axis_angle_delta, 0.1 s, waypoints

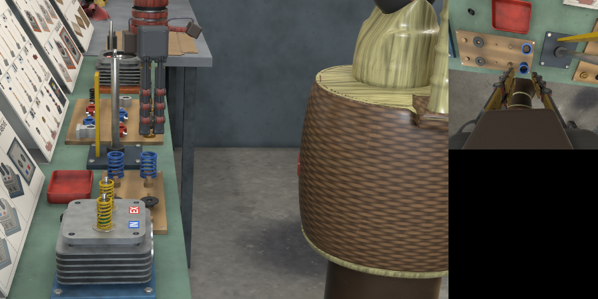R 485 142 124, 0 1 -100, 39 -92 -1, 41. Camera 225 1397 534, 9 -94 -34, -99 -11 5

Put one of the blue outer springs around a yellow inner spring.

position: 0.0 -0.2 -3.7; rotation: -0.63 -0.76 -0.16 0.9
